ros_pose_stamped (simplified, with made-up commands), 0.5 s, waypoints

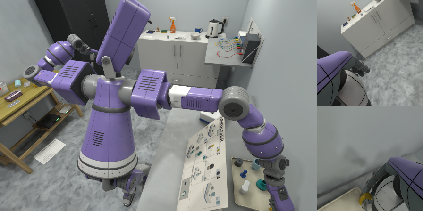R -105 -754 47, 0 0 -100, -87 -50 1, 10, tips 15 35 124, 24 61 126, 6 58 125, -10 40 62. L 441 372 307, 0 0 -100, -100 0 0, 96, tips 15 12 123, 21 -106 124, 4 -106 125, -13 -107 122. Base. Camera -438 -383 814, 71 24 -66, 29 -96 -4
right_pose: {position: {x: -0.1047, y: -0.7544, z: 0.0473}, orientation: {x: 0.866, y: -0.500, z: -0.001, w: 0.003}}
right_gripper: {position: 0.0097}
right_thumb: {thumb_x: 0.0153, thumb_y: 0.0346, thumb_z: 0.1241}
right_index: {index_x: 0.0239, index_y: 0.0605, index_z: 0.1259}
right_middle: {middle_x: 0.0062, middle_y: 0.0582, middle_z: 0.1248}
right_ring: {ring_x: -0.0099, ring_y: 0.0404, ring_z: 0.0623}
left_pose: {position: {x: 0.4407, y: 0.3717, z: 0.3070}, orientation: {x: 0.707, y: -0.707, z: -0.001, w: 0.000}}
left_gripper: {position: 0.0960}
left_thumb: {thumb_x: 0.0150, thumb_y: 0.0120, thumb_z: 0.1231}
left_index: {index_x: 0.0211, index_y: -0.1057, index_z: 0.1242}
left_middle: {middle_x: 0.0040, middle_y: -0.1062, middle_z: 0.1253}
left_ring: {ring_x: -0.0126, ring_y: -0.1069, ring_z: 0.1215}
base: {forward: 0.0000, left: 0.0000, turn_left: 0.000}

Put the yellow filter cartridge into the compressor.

right_pose: {position: {x: -0.0301, y: -0.7265, z: 0.1075}, orientation: {x: 0.875, y: -0.484, z: 0.001, w: 0.003}}
right_gripper: {position: 0.0000}
right_thumb: {thumb_x: 0.0167, thumb_y: 0.0514, thumb_z: 0.1187}
right_index: {index_x: 0.0221, index_y: 0.0499, index_z: 0.1224}
right_middle: {middle_x: 0.0057, middle_y: 0.0514, middle_z: 0.1220}
right_ring: {ring_x: -0.0099, ring_y: 0.0409, ring_z: 0.0584}
left_pose: {position: {x: 0.4404, y: 0.3723, z: 0.3072}, orientation: {x: 0.707, y: -0.707, z: 0.000, w: 0.000}}
base: {forward: 0.0000, left: -0.0001, turn_left: 0.000}
